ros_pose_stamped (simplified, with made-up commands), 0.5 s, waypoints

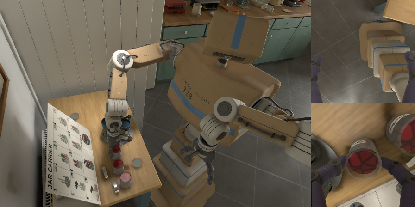R 442 -157 62, -1 0 -100, 83 56 0, 46, tips 0 -31 146, 0 32 146. L 295 197 273, 0 0 -100, -1 -100 0, 126, tips 0 75 146, 0 -74 147. Base. Camera 699 348 955, -50 -51 -70, -78 62 10
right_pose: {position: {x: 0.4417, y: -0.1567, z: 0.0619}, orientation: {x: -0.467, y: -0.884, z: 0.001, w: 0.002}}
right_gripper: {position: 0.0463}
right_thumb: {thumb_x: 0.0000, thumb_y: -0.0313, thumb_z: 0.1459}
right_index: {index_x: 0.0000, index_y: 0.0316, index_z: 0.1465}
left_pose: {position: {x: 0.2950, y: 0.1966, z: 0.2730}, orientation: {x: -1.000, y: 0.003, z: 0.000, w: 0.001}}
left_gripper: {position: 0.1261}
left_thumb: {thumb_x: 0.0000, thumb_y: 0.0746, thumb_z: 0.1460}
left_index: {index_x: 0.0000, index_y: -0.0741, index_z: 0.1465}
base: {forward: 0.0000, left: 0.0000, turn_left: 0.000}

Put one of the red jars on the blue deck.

right_pose: {position: {x: 0.4364, y: -0.1606, z: 0.1377}, orientation: {x: -0.463, y: -0.886, z: 0.001, w: 0.002}}
right_gripper: {position: 0.0312}
right_thumb: {thumb_x: 0.0000, thumb_y: -0.0135, thumb_z: 0.1410}
right_index: {index_x: 0.0000, index_y: 0.0056, index_z: 0.1385}
left_pose: {position: {x: 0.2950, y: 0.1968, z: 0.2730}, orientation: {x: -1.000, y: 0.003, z: 0.000, w: 0.001}}
